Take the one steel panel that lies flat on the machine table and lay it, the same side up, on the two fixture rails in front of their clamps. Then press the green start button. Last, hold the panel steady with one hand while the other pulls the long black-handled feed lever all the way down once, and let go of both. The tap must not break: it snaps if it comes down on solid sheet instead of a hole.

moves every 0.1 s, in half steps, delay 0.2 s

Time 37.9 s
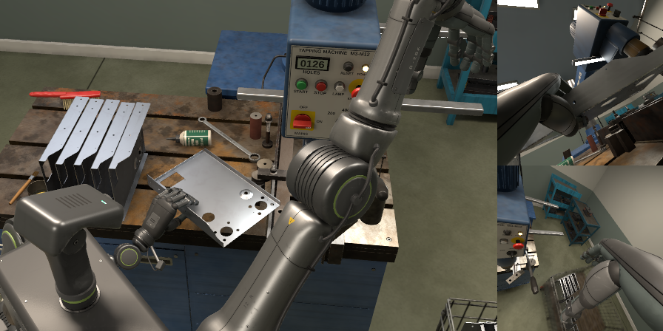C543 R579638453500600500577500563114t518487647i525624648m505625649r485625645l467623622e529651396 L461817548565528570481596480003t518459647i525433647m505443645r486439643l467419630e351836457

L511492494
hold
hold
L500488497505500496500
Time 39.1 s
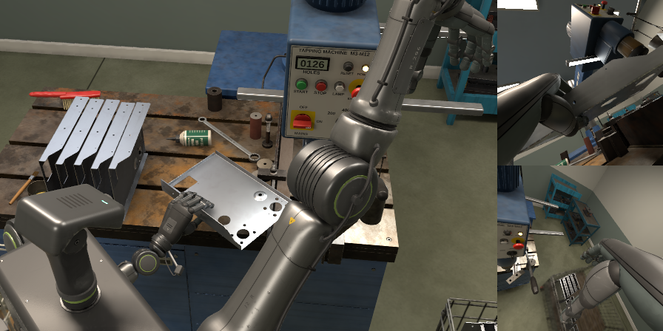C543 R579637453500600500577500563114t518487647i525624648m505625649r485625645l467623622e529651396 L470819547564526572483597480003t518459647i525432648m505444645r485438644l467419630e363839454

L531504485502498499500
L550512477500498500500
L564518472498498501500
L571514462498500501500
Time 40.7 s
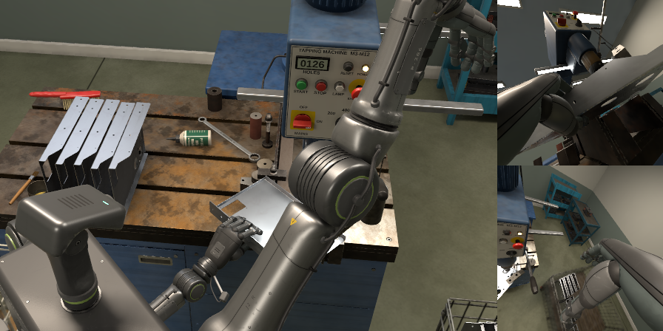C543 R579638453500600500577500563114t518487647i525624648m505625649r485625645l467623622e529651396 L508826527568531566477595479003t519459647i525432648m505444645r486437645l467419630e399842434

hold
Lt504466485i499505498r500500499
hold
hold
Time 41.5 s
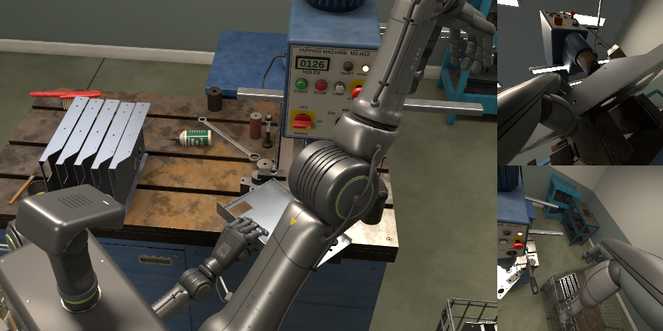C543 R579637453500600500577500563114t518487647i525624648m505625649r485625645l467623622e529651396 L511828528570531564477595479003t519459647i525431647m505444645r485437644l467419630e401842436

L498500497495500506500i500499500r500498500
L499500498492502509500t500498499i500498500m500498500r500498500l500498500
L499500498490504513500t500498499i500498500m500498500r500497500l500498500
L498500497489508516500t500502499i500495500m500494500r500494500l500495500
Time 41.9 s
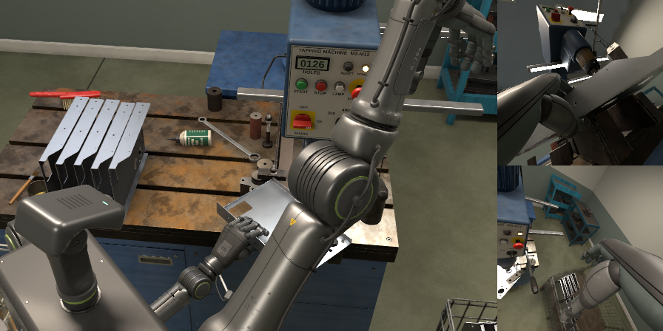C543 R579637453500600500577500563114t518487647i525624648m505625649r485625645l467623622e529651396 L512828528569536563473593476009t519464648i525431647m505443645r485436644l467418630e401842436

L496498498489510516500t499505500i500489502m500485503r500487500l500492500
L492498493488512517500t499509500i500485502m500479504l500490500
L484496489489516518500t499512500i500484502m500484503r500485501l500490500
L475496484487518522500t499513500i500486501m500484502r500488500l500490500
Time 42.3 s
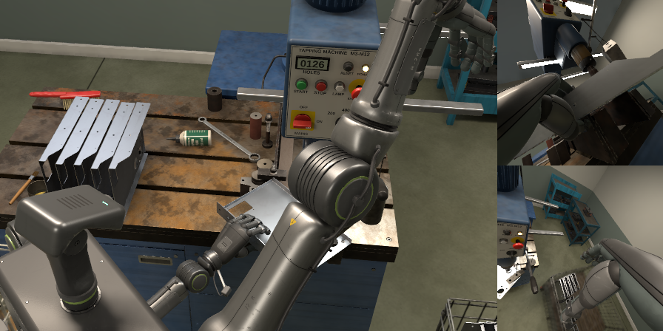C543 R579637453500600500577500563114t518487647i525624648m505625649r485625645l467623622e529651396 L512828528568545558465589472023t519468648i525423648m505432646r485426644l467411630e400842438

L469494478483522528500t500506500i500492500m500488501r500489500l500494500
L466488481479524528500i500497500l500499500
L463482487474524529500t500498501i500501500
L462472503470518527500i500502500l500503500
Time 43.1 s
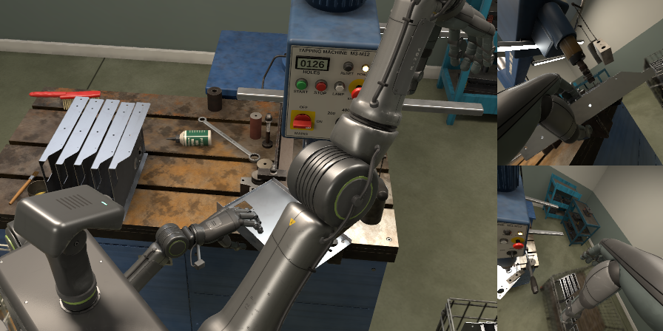C543 R579637453500600500577500563114t518487647i525624648m505625649r485625645l467623622e529651396 L501824524560576526434565462051t518478648i525409649m505410649r485410644l467404630e389842459

L465480543456502515500
L466490545456500511500
L466494545454500509500
L468496544454500509500
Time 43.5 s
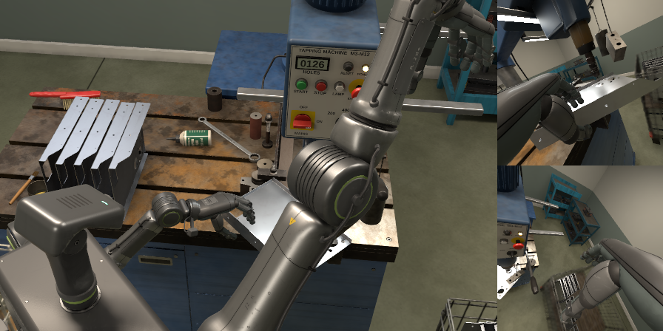C543 R579637453500600500577500563114t518487647i525624648m505625649r485625645l467623622e529651396 L495820531552586503427546449050t518478648i525410649m505410649r485410644l467407630e383834486

L469498545454500509500
L471500542457500509500
L475498536463500507500
L482498523474500505500
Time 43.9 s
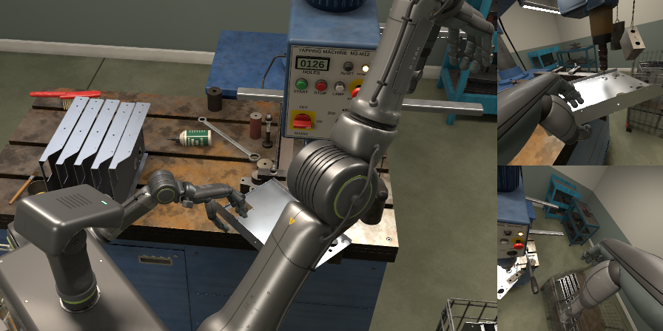C543 R579637453500600500577500563114t518487647i525624648m505625649r485625645l467623622e529651396 L489821539546585476425523438050t518478648i525410649m505410649r485410644l467407630e373820508

L491496512
hold
L499496498
hold
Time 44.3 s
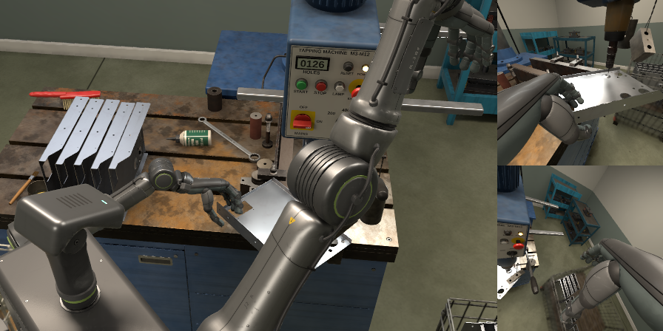C543 R579637453500600500577500563114t518487647i525624648m505625649r485625645l467623622e529651396 L487821542544583466425514436050t518478648i525410649m505410649r485410644l467407630e370815513

hold
hold
hold
L499500496
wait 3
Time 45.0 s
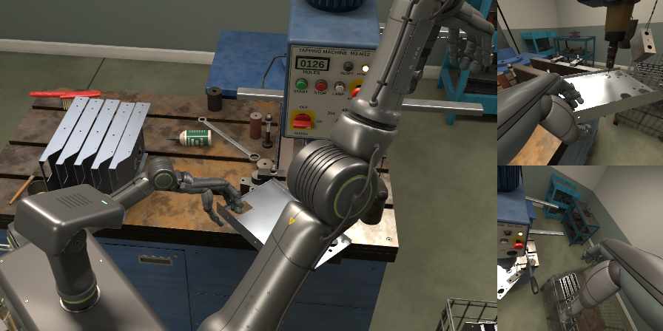C543 R579637453500600500577500563114t518487647i525624648m505625649r485625645l467623622e529651396 L486821542544583466425514436050t518478648i525410649m505410649r485410644l467407630e370815513

Rt500502501i500498501m500498500r500498500l500499501 Lt500499500i500502500m500502500r500501500
Rt500505501i500495501m500495500r500495500l500496502 Lt500496500i500506500m500505500r500505500l500503500
Rt500508501i500492501m500492500r500492500l500494503 Lm500505500
Rt500509500i500491500m500490500r500490500l500493503 Lt500496500i500506500m500505500r500504500l500503500
Rt500510500i500490500m500489500r500489500 Lt500496500i500506500m500505500r500504500l500504500
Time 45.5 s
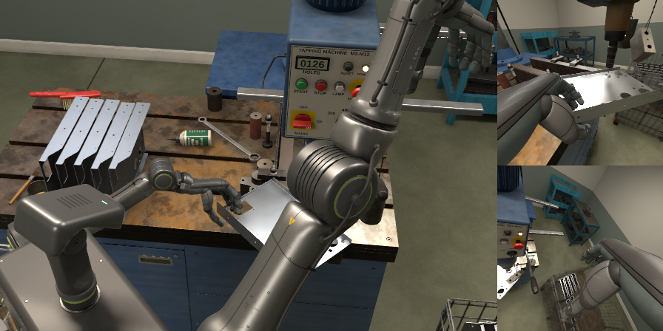C543 R579637453500600500577500563112t518491648i525620649m505621649r485621645l467620624e529651396 L486821542544583466425514436045t518476648i525414649m505413649r485413644l467408630e370815513

Rt500510500i500490500m500489500r500489500l500496502 Li500506500m500505500r500504500
Rt500511500i500490500m500489500r500490500l501495503 Lt500496500i500506500m500505500r500504500l500504500
Rt500502500i500501500m500499500r500495500l501493503 Lt500496500i500506500m500505500r500504500l500504500
Rt500509500i500498500m500499500r500496500l501491503 Lt500496500i500506500m500505500r500504500l500505500
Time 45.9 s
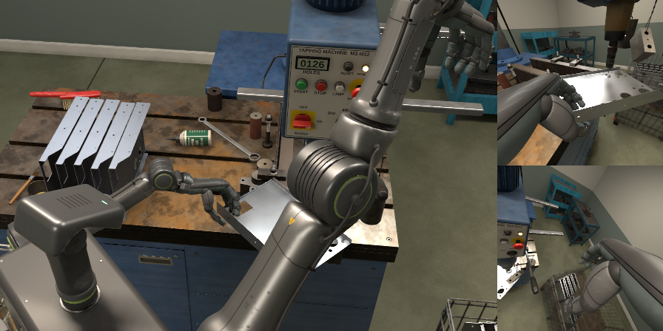C543 R579637453500600500577500563086t518504648i525607650m505607649r485608645l467614627e529651396 L486821542544583466425514436034t518472648i525421649m505420649r485418644l467413630e370815513

Rt500501500i500500499m500498500r500499500l500499500 Lt500496500i500506500m500505500r500504500l500505500
Rt500504500m500495500r500496500l499501500 Lt500496500i500506500m500505500r500504500l500505500
Rt500501500i500496500m500495500l499500499 Lt500496500i500506500m500505500r500504500l500506500
Rt500506500m500499500r500498500 Lt500496500i500506500m500505500r500504500l500506500
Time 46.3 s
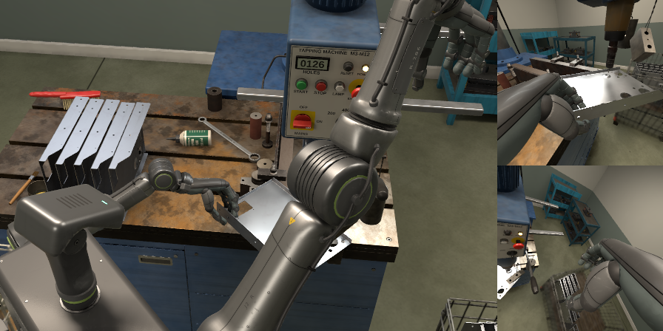C543 R579637453500600500577500563076t518510648i525604649m505604649r485603645l468603631e529651396 L486821542544583466425514436022t518467648i525429650m505426649r486423644l467418630e370815513

Rt501517498i500490500m500496499 Lt500496500i500507500m500506500r500504500l500506500
Rt499500500i500498500m500499500 Lt500495500i500506500m500506500r500504500l500506500
Rt500495500 Lt500495500i500502499m500506500r500504500l500506500
Lt500495500m500506500r500504500l500506500
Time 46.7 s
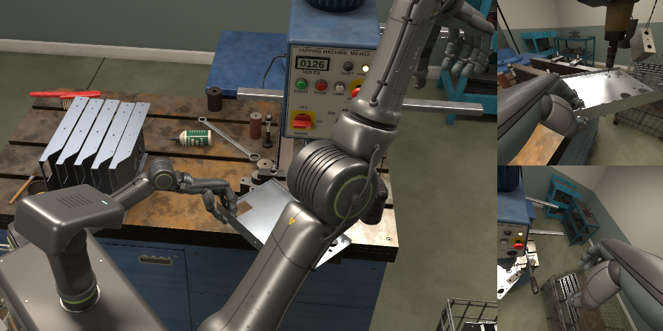C543 R579637453500600500577500563060t519520647i525597649m505599649r485600645l467602630e529651396 L486821542544583466425514436011t518463648i525435650m505433650r486428644l467426630e370815513

Lt499495500r500504500l500506500
Rt500499500 Lt499495500m500501499r500504500l500506499
Lt500495500r500504500
R498500497502498499500 Lt500495500r500504500
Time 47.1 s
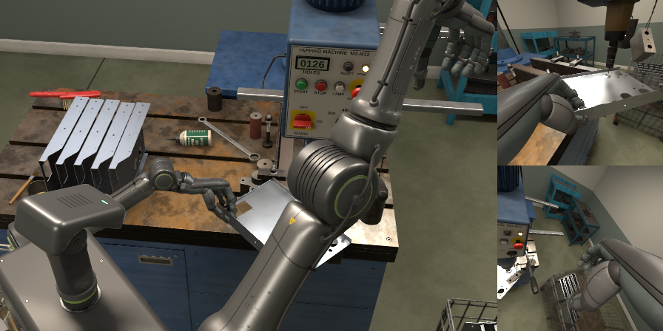C543 R579637453500600500577500563070t518512648i525599649m505600649r485600645l467603630e529651396 L487821542544583466425514436002t518456648i525436649m505438650r485433645l467434630e370815513

R498498511504494495500 Lr500504500
R498496531506486488500 Lt501490496i500506497m500504498r500506500l500504500
R497492552511478482500 Lt502480491i499512495m500507496
R495490566515470476500 Lt503472487i499516493m500509495r500504498
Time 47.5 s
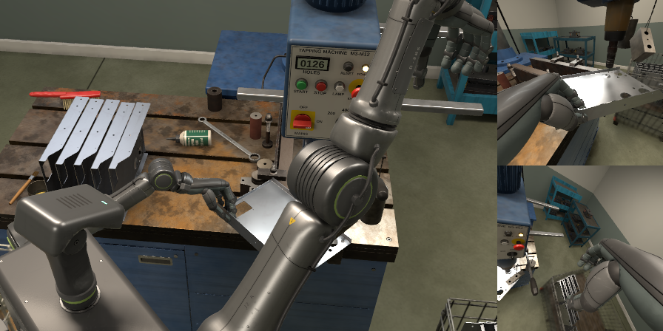C543 R579637454502600501576498565070t518512648i525599649m505600649r485600645l467603630e529651396 L486821542544583466425514436000t518453649i525435649m505437649r485438645l467437629e370815513

R493488570518466477500 Lt503473488m500508496r501505497l501501500
R491488569522464479500 Ll501501500
R488490564524464482500 Li498514494m501507497r501504498
R487492560525464484500 Ll501502499
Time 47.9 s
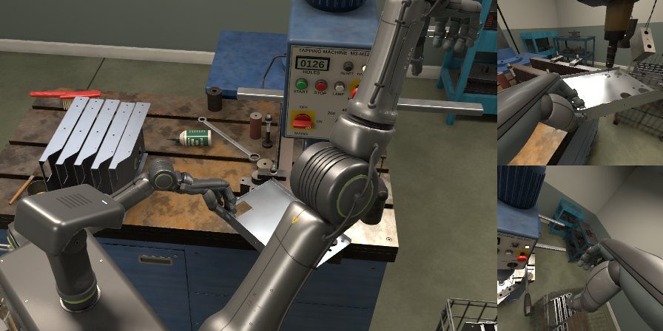C543 R579635467514599510562483577070t518512648i525599649m505600649r485600645l467603630e530655400 L486821542544583466424514436000t518452647i526438648m504439648r485440645l467439630e370815513

R485496554525464484500
R483500550527464482500
R479506546528466484500
R477512542531466485500
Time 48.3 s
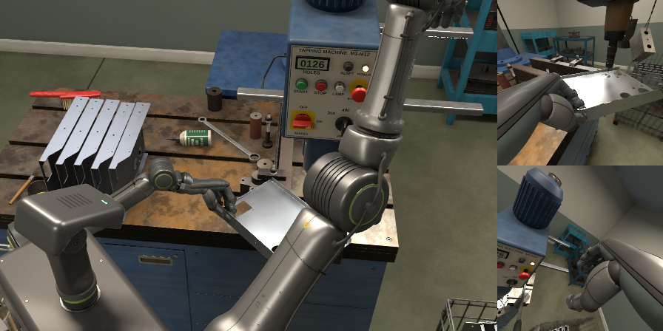C543 R577634479520594528542466584070t518512648i525599649m505600649r485600645l467603630e536662403 L486821542544583466424514436000t518452647i525438648m505439649r485440645l467440630e370815513

R475518536531466485500
R472526533531466485500
R469536528531468485500
R464544525531470485500
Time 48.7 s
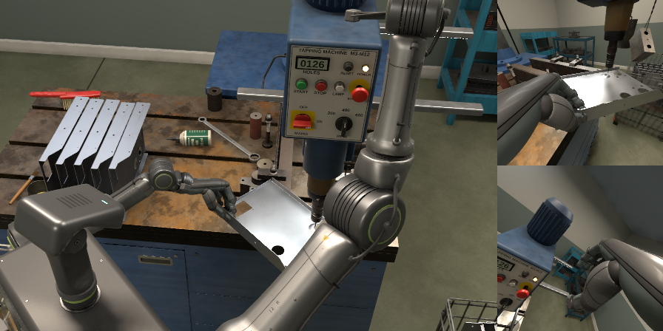C543 R573636489522585548520448583070t518512648i525599649m505600649r485600645l467603630e546676406 L486821542544583466424514436000t518452647i525438648m505439649r485440645l467440630e370815513

R458552521532470483500 L503496490501492502500
R453558517532470483500 L505496484501484502500
R448566514532472483500 L510498473500474500500
R444570509534472485500 L514498465500466500500
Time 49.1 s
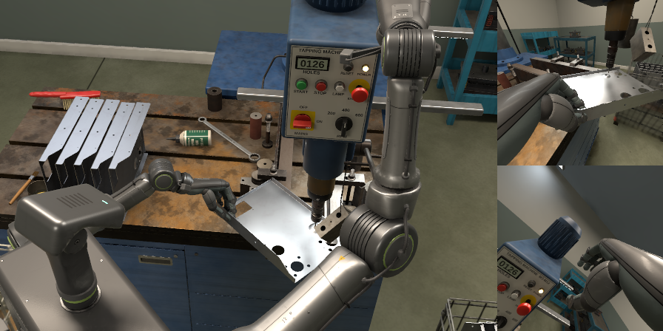C543 R566643495520572566499432574070t518512648i525599649m505600649r485600645l467603630e555696408 L487821541545583467426514435000t518452647i525438648m505439649r485440645l467440630e370816513

R441572504535472487500 L517498462500462500500
R438570501536474485500 L517498462500460500500i499512495m501506497
R435570496538474487500 L519498466500460500500
R432566493538476487500 L523498468500460500500
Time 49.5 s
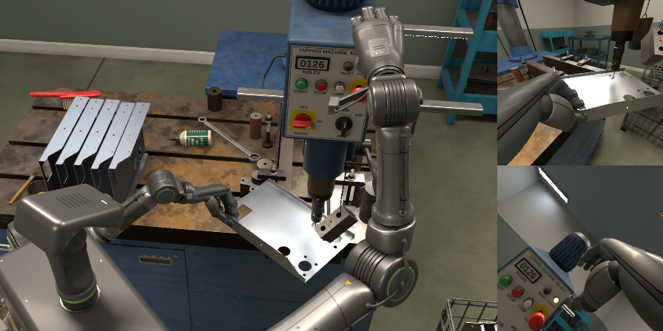C543 R556654498515555582481420557070t518512648i525599649m505600649r485600645l467603630e561719409 L489821537550583476439514422000t518453648i525439648m505439649r485439645l466437630e374823505

R433562490539476489500 L528498471498458501500
R434558489540480490500 L535498474498458501500
R438554487541480492500 L540498477498458501500
R440552487544482492500 L546498481500458500500
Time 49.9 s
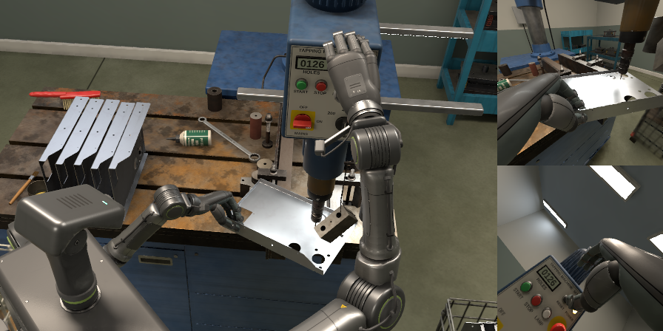C543 R544664498506533594467412534070t518512648i525599649m505600649r485600645l467603630e560743410 L494821532555583487457514411000t518453648i525439648m506439649r485438645l466437631e387832491

R444546489545486494500 L548498481500458500500
R448544497545488497500 L550498483500460500500i499510496r501506497l502505498
R453540507546490501500 L541498485498464501500
R457540519544492505500 L533498488498472501500
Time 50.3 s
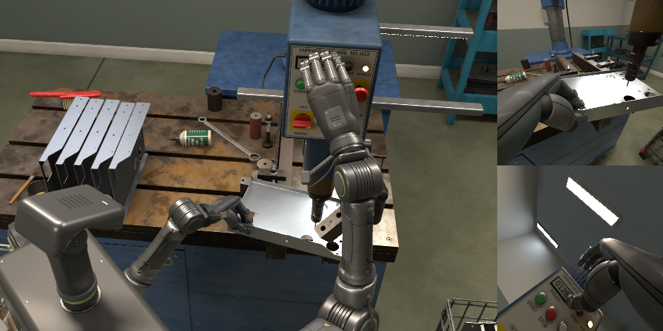C543 R534672496498507600461408506070t518512648i525599649m505600649r485600645l467603630e552766412 L502821530556583500479514403000t518453648i525439648m506439649r485438645l466437631e407837474

R465536531539496509500 L523498490500478500500
R471532539530498510500 L515498494501484502500
R481520529519498508500
Lm500505498
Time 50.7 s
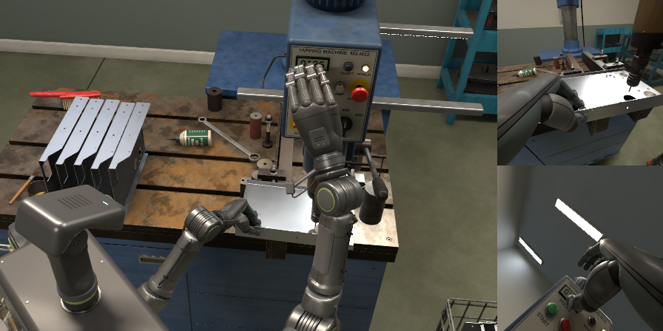C543 R527678500494482598464409481070t518512648i525599649m505600649r485600645l467603630e535784418 L507821528555583508494514401000t518453648i525439648m506439649r485439645l467437630e421837460

hold
hold
hold
hold
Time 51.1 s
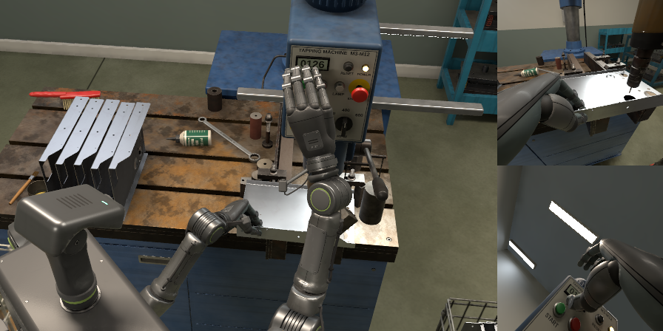C543 R526679503494476597467409475070t518512648i525599649m505600649r485600645l467603630e526788421 L508821528555583510496514401000t518453648i525439648m505438649r485439645l467437630e424836458

hold
R496496495
R495494494 L497496500
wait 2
L497498500
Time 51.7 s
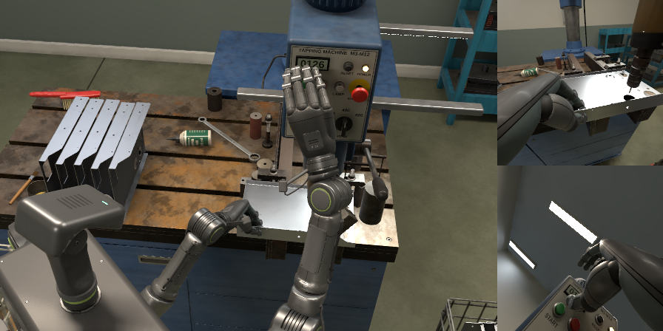C543 R525679503494476597466409476070t518512648i525599649m505600649r485600645l467603630e527788421 L508821528555583510496514401000t518453648i525439648m505438649r485439645l467437630e424836458

hold
hold
L498498501500494500500
L500498503500490500500
hold
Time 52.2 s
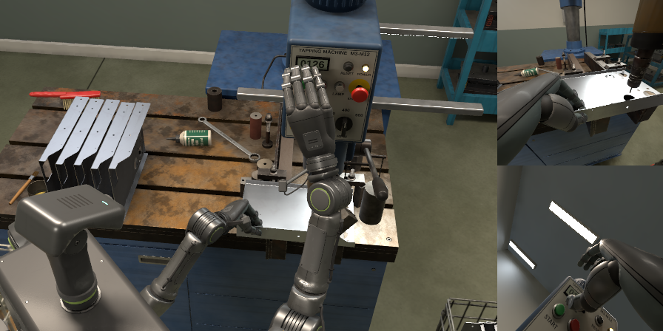C543 R525679503494476597466409476070t518512648i525599649m505600649r485600645l467603630e527788421 L508821528555583510496514401000t518453648i525439648m505439649r485439645l467437630e424836458

hold
hold
L499498498
hold
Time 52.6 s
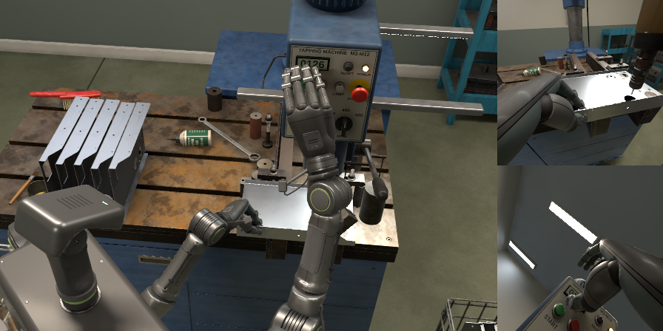C543 R525679503494476597466409476070t518512648i525599649m505600649r485600645l467603630e527788421 L508821529555583511499515401000t518453648i525439648m505439649r485438645l467437630e425836457

Lt502479492i499507497m500504498r501505497l502504499
Lt501493498i500502499m500501500r500502499l501501500
Lt500501500i500499500m500499500r500499500l500499500
hold
R498498497 L499498498i500499500m500499500r500499500l499498500
Lt500500499i500499500m500499500r500499500
Lt500502500i500497500m500497500r500497500l500497500
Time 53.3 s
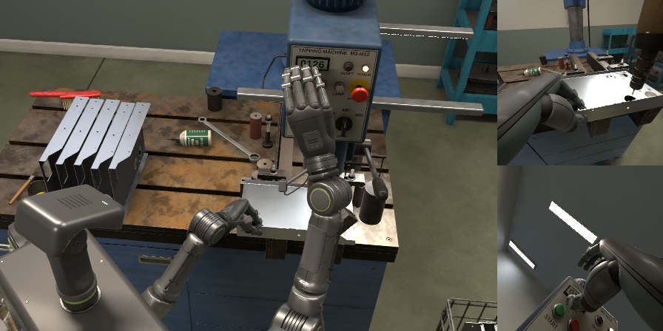C543 R525679503494476597466409476070t518512648i525599649m505600649r485600645l467603630e527788421 L508821529555583512500514401000t518455648i525437649m505437649r485437645l467436631e425836456

R498498497 Lt500506500i500493500m500492500r500492500l501494499
Lt500510500i500489501m500489500r500488500l500489500
Li500490501m500490500l501493499
Lt500505500i500493500r500493500l500492500
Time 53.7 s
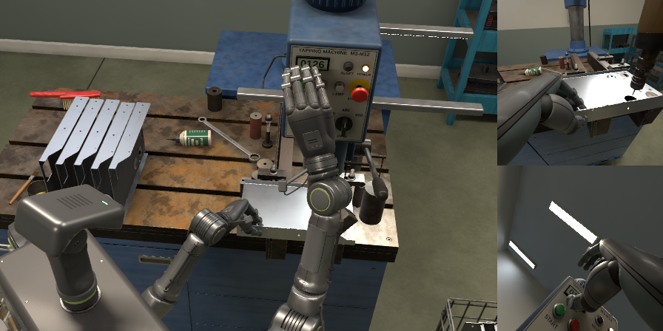C543 R525679503494476597466409476070t518512648i525599649m505600649r485600645l467603630e526788421 L508821529554583512500514401009t518459648i525433648m505432649r485432645l467431630e425836456

Li500497500
hold
hold
R499498498
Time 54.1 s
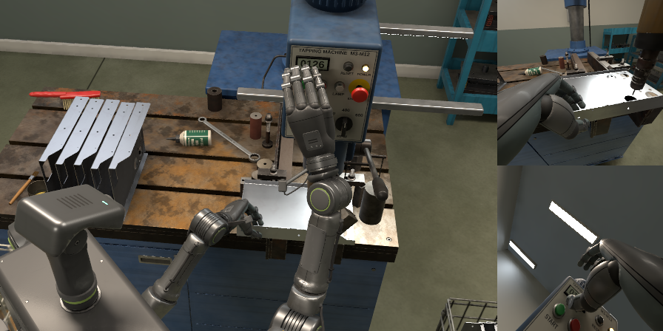C543 R525679503494476597466409476070t518512648i525599649m505600649r485600645l467603630e526788421 L508821529554583512500514401024t518466648i525424649m505424649r485423645l467421630e425836456

R498498511 L498498497500504500500
R500498523 L496498498500508500500
R499500533 L496498498500512500500
R500500537 L494498499500512500500
R499500533 L495498496500512500500
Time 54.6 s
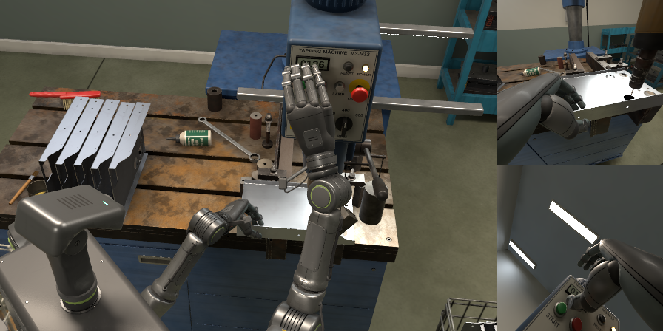C543 R525679506494476597466409475070t518512648i525599649m505600649r485600645l467603630e526787421 L508821529555583511497514401024t518466648i525424649m505424649r485422645l467421630e424836457

R501498524 L495498496500512500500
R502498519
R501498514
R500498510
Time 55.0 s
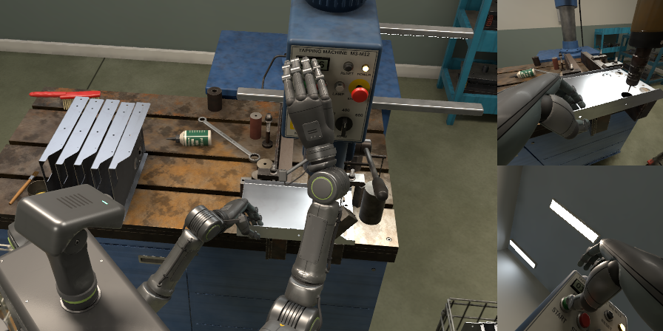C543 R526679512494476597466409475070t518512648i525599649m505600649r485600645l467603630e525785424 L507821529555583507490514402024t518466648i525424649m505424649r485422645l467421630e421837461

R499498508
Rt498499500
hold
hold
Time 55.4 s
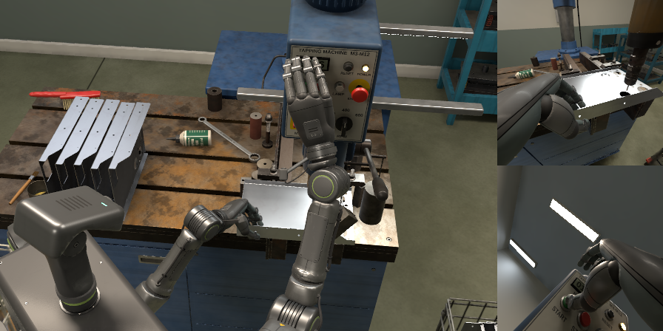C543 R526679512494477597467409476069t519513648i525599649m505600649r485600645l467603630e525784424 L507821528555583506489514402024t518466648i525424649m505424649r485422645l467421630e420837462

hold
Rt497498500
L500500503
Rt496497501 L501502504
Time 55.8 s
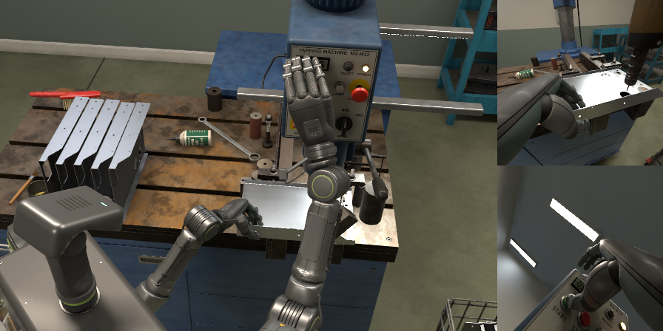C543 R526679512494477597467409477069t519513648i525599649m505600649r485600645l467603630e525784424 L507821528555583506489514402024t518466648i525424649m505424649r485422645l467421630e420837462

hold
hold
Rt496497500 L498500501
Rt495497500
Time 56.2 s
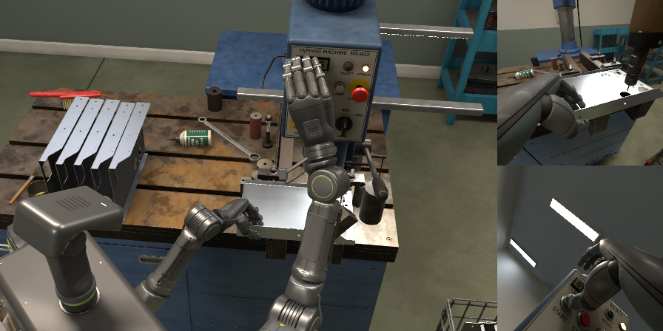C543 R526679512494477597467409477069t519513649i525599649m505600649r485600645l467603630e525784424 L507821529555583506489514402024t518466648i525424649m505424649r485422645l467421630e420837463

hold
Rt495496499
hold
Rt495496499
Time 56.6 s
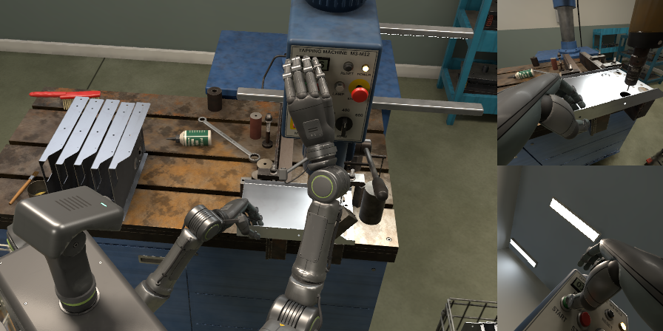C543 R526679512494477597467409477069t519513649i525599649m505600649r485600645l467603630e525784424 L507821529555583506489514402024t518466648i525424649m505424649r485422645l467421630e420837463

hold
Rt494496500
hold
hold
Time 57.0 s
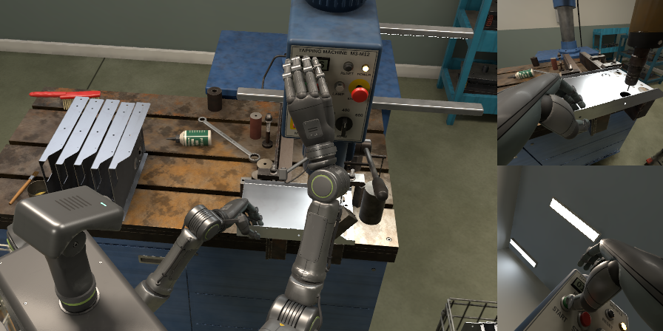C543 R526679512494477597467409477069t519512648i525599649m505600649r485600645l467603630e525784424 L507821529555583506489514402024t518466648i525424649m505424649r485422645l467421630e420837463

R496498491t494496500 Lt500496500i500504500m499504500r500504500l500504500
R496498471 Lt500494500i500505500m499505500r500506500l500506500
R496498441500500497500t496496500 Li500506500m500505500r500506500
R500498416495498496500 Lt500495500i500506500m500505500r500506500l500506500
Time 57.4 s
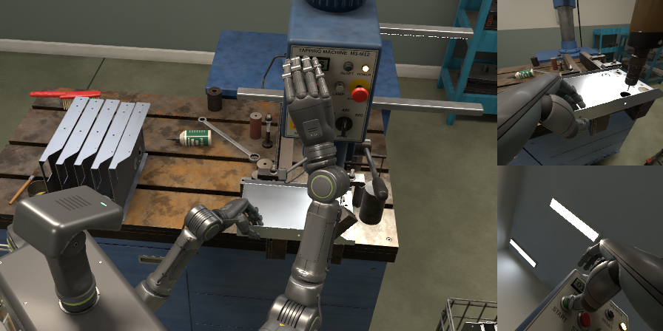C543 R526679511494477597467409477071t514511648i525599649m505600649r485600645l467603630e525785424 L507821529555583506489514402018t518463648i525427649m504427649r485426645l467424630e420837463

R514498408482494493500t503501500 Lt500496500i500506500m500505500r500506500l500506500
R531502417470488493500t504503500 Lt500496500i500506500m500505500r500506500l500506500
R548508434461484491500t504503500 Lt500496500i500506500m500506500r500506500l500506500
R556514448457484492500 Lt500496500i500506500m500505500r500505500l500505500
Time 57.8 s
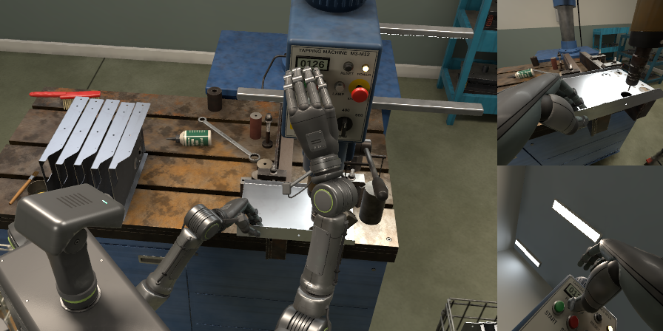C543 R528680498491486599464408484072t515510648i525599649m505600649r485600645l467603630e535786416 L507821529555583506489514402006t518457648i525434650m505433649r485433645l467432630e420837462

R562520459456482495500 Lt500496500i500502499m500505500
R564522465456482498500t501501500 Lt500495500i500501499
R569526469457482502500 Lt500498499i500505498m500501499r500503499l500502500
R573526471458482504500 Lt501493497i500507498m500502498r500505500l500504500
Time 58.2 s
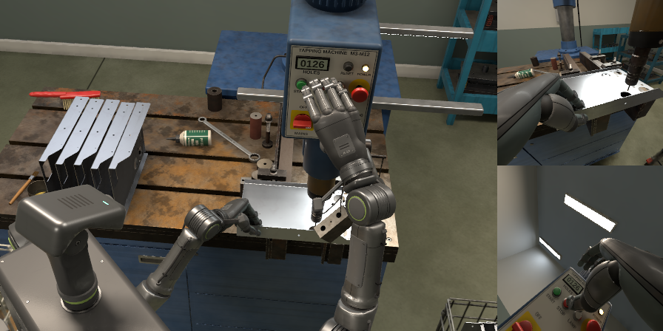C543 R538685491480512597462408504071t517511648i525599649m505600649r485600645l467603630e555776402 L507821529555583506489514402000t518454648i525436650m504438650r485438645l467436630e420837462

R580526470458482504500 Lt501489496i499510498m501503498
R585524470458482504500 Lt501488496r501502499
R589520466458482504500 Lr501503498
R590518463456482505500
